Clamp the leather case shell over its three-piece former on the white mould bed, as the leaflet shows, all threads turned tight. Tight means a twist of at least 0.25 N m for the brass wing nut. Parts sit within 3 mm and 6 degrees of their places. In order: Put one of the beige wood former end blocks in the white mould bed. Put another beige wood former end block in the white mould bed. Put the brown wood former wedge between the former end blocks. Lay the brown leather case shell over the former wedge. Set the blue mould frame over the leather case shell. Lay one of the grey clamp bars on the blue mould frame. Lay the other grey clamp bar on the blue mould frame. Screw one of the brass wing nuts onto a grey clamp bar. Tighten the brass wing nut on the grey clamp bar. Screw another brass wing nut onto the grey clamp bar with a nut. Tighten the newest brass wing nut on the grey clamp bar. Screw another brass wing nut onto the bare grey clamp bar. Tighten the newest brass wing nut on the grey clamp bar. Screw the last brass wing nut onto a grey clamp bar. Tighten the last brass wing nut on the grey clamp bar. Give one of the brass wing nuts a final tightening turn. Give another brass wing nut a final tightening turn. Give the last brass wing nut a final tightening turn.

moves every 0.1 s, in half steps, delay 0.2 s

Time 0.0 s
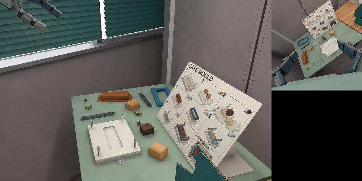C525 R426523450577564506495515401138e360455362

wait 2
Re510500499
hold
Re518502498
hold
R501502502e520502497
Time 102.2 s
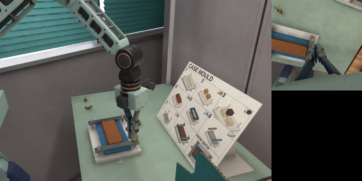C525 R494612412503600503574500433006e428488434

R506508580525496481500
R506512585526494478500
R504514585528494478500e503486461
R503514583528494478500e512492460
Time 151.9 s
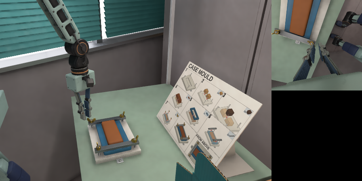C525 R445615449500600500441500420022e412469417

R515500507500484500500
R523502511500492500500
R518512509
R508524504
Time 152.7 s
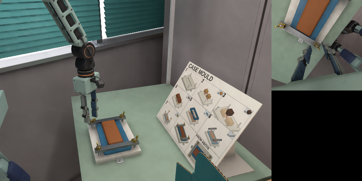C525 R449619451500600500457500410042e419473419

R500504500
hold
hold
R498500501500500500460
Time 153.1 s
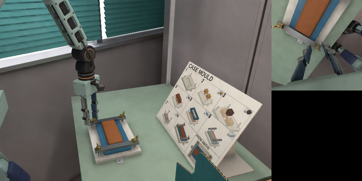C525 R449621451500600500457500410042e420474419

R498500501500500500460
R500500500500500500460
hold
hold
hold
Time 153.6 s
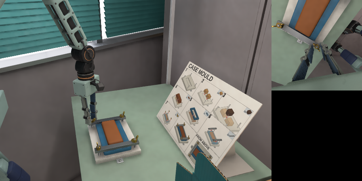C525 R449621451500600500457500410021e419474419

hold
hold
R501500502500508500500
R500500500500522500500
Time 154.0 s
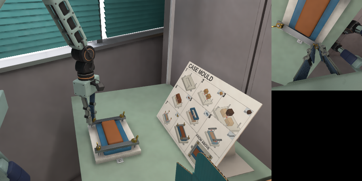C525 R449621451500600500457500410014e419474419

R498500501502542499500
R498500501502562499500
R498500501501572502500
R498500501501572502500
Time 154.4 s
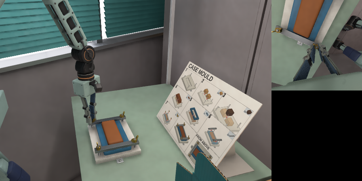C525 R449621451500600500438500422014e418473421

R498500501500568500500e482498523
R497500499500564500500
R497500499500562500500
R497500499501560502500
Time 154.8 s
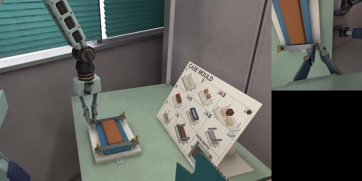C525 R449621451500600500409500458014e416473425

R497500499501544502500
R496500499500522500500
hold
hold
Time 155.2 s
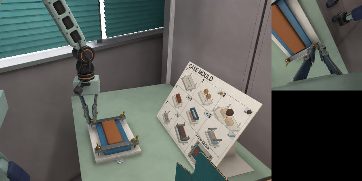C525 R449621451500600500400500496014e414473427

R496500499499504503528
hold
hold
hold
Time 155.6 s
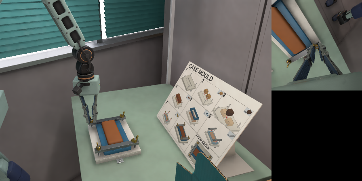C525 R449621451500600500400500498015e413473428

R502500499
hold
R502496499
R502472495
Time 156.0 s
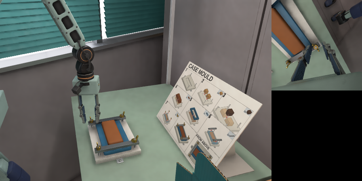C525 R449621451500600500400500499042e413473428

R506450485
R512446456
R523458426500498500500
R531476405500496500500
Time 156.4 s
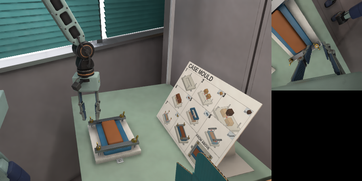C525 R449615450500600500400500499042e410470425

R535490397500496500500
R533500398e514498461
R533506398498498501500
R530510407
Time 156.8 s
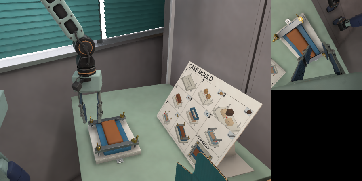C525 R456609428500600501400500497042e410466410

R526512421497498499500
R518520447
R512526468
R506530485
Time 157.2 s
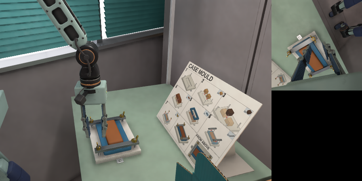C525 R462611411500600501400500496042e414467405

R501528496500500500500
R500526500
R501520502
R500516500
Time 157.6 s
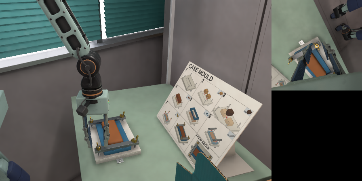C525 R463617407500600500400500496042e420470403

R500510500
R500506500
hold
hold
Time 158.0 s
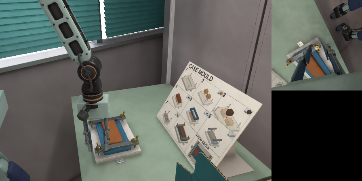C525 R463621407500600500400500496042e423473403

R500500500500500500460
R500500500500500500460
R500500500500500500461
hold
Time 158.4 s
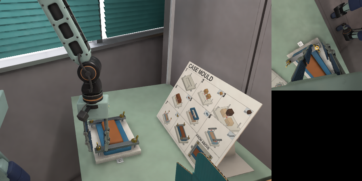C525 R463621407500600500400500496039e422472403

hold
hold
hold
hold
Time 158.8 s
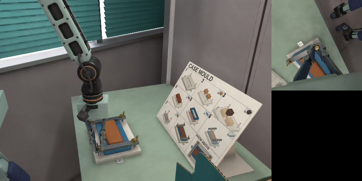C525 R463621407500600500400500496014e422472403

R499500503500506500500
R500500506500518500500
R500500506500538500500
R500500506500560500500
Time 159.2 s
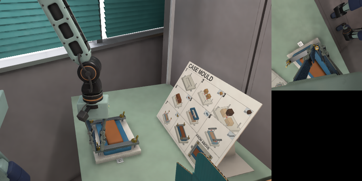C525 R463621407500600500400500497014e422472403

R500500506500572500500
R500500506500572500500
R500500506502570499500
R501500508502566499500
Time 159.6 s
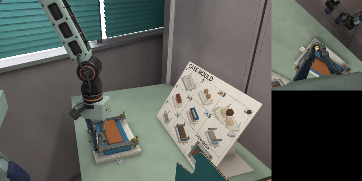C525 R463621407500600500409500542014e422473409

R503500508502562499500
R502500506502558499500
R502500506502546499500e495502523
hold
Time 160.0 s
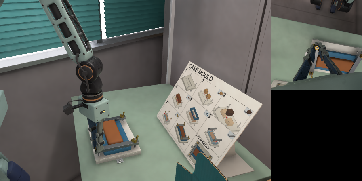C525 R463621407500600500434500575014e421473412

R502500506499510498500
hold
hold
hold
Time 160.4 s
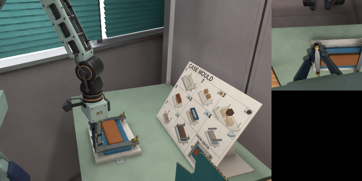C525 R463621407500600500449500586014e421474415

R502500506500504500528
hold
hold
hold
hold
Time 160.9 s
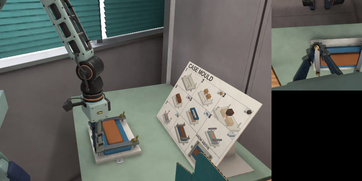C525 R463621408500600500450500587029e421474416

hold
R501484502
R502458506
R507446527500498500500
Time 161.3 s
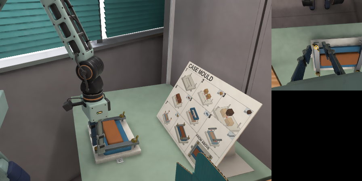C525 R463621408500600500451500587042e421474415

R518450557500494500500
R528466581500492500500
R532484595500492500500
R532496601500492500500
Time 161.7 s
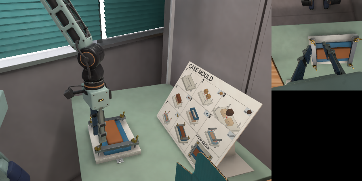C525 R465611414500600500449500586042e413470418

R534500605500492500500
R534502600500494500500
R534504600502494499500
R530506593502492499500
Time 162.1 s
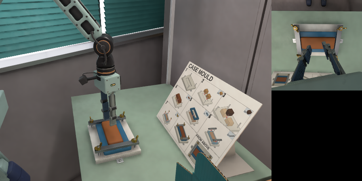C525 R472609435500600499444501583042e414473427

R527510584502492499500
R523516566
R515524544
R507528521
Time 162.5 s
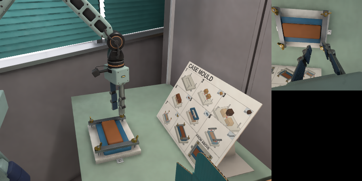C525 R479610455500600499440500580042e417481437

R503528508
R500526500
R500524500
R500520500
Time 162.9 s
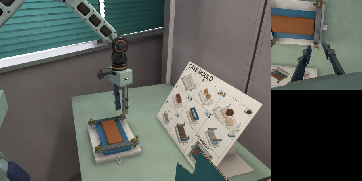C525 R481617462500600500440500580042e420486441

R502514499500498500500
hold
R500502500
hold
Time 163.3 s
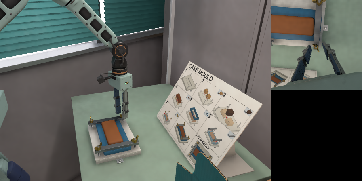C525 R481620461500600500439500579042e422488442

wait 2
R500500500500500500460
R500500500500500500460
R500500500500500500460
R500500500500500500467
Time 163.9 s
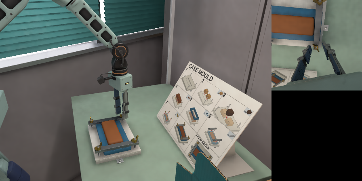C525 R481621462500600500439500579042e422488442

hold
R497500503
hold
hold
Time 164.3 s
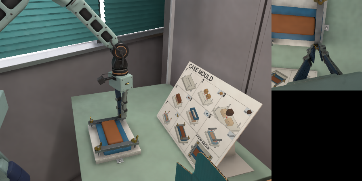C525 R482621461500600500439500579014e422488442

R499500503500508500500
R501500504500522500500
R503502503502544499500
R503502503502566499500e487508524
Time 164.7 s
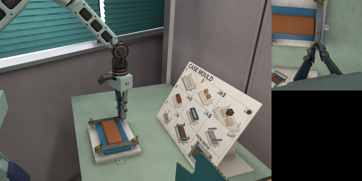C525 R482621461500600500441500581014e422488442

R503502503502576499500
R503502503500578500500
R503502503500574500500
R503502501502570499500
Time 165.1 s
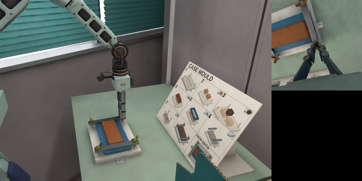C525 R482621461500600500486500599014e419490447

R503502501501566497500
R503502501499564498500
R503502501500550500500
R503502501502528499500
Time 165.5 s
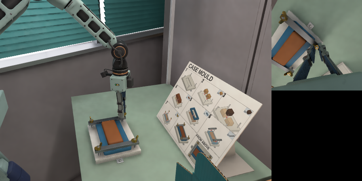C525 R482621461500600500529500596014e417491450

hold
hold
R503502501500506500528
hold
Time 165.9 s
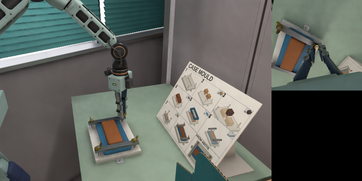C525 R482621461500600500547500588014e416492451

hold
hold
hold
hold
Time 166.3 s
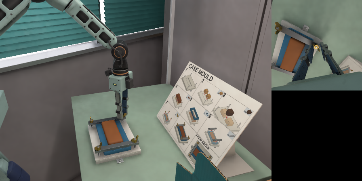C525 R482621461500600500549500587033e417492452

R499486498
R501460496500498500500
R503450484500490500500e483474487
R509456470499478498500
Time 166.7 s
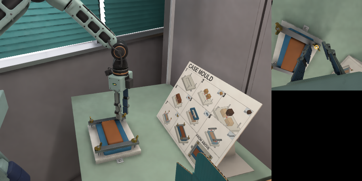C525 R482620461500600500549500587042e416492451

R513470458500468500500
R517480445500464500500
R519488443498464501500
R519494443498462501500
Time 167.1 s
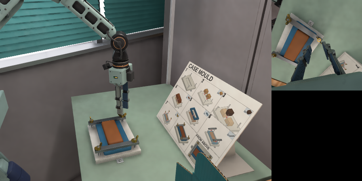C525 R484611455501600500535500593042e414486446

R520498440500462500500
R519500438500464500500
R518502441498464501500
R517502444498464501500
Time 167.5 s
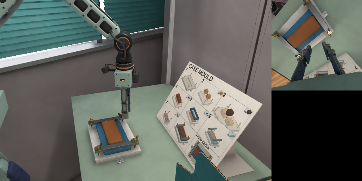C525 R488609441500600500504500600042e420483436

R520502442500464500500
R518504441500464500500
R517506445500466500500
R515508452500470500500
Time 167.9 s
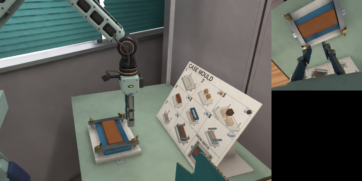C525 R492609428500600500477500597042e425482428

R512514462499478498500
R507522472499488498500
R505528484
R504530492
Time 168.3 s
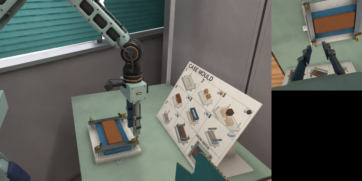C525 R495611419500600500459500591042e429483423

R501528497
R500522500
R498518501
R500514500
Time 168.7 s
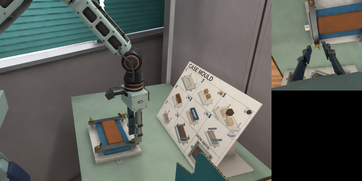C525 R496617417500600500457500590042e432486422

R500508500e503506509
Re501504510
hold
hold
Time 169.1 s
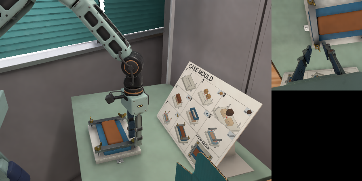C525 R496621417501600500458500591042e433488423

hold
hold
R500500500500500500460
R500500500500500500460
R500500500500500500460
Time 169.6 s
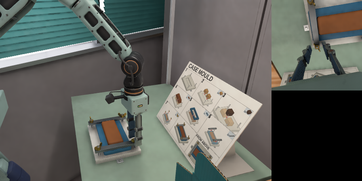C525 R496621417501600500458500591041e433488423

hold
hold
hold
hold
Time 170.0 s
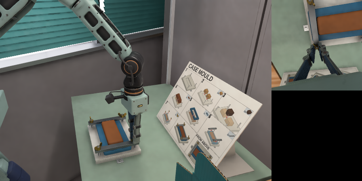C525 R496621417500600500457500591014e433488423

hold
R502500499498506501500
R503500501498520501500
R503502501498542501500
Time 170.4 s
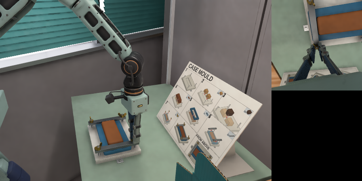C525 R496621417500600500458500591014e433488423

R503502501500566500500
R503502501500578500500
R503502501500578500500
R503502501500576500500
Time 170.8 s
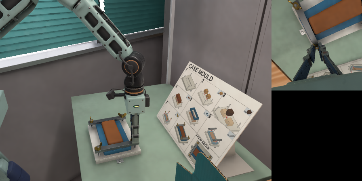C525 R496621417499600500500500600014e433490428

R503502501499572498500
R503502501499566498500
R503502501500564500500
R503502501500548500500
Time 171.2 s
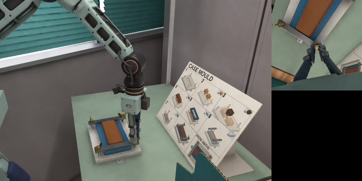C525 R496621417500600499550501587014e432492433

R501502502499526498500
hold
hold
R503502501502504499540
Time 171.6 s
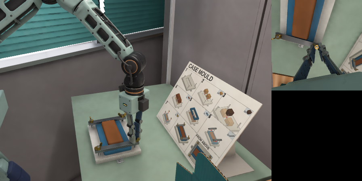C525 R496621417499600499566501575014e432493435

R503502501502504499540
R501502502500504500540
R498500501500502500539
hold
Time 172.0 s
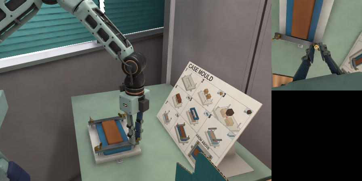C525 R496621417499600500567501574033e432493434

hold
hold
hold
R500496500
R498476501
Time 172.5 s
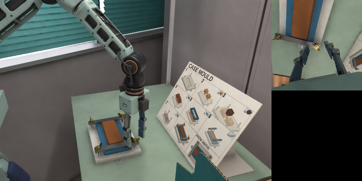C525 R496621417500600500567500574060e432493434

R498454501497500497500e474478509
R497450499490500489500e455470524
R493458498483500482500
R490460497478500478500
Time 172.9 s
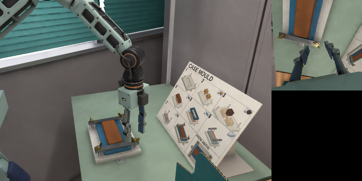C525 R496614417502600498568500574060e429490435

R488460496475500477500
R487460498476500474500
R486462496476500474500
R484462495475500477500
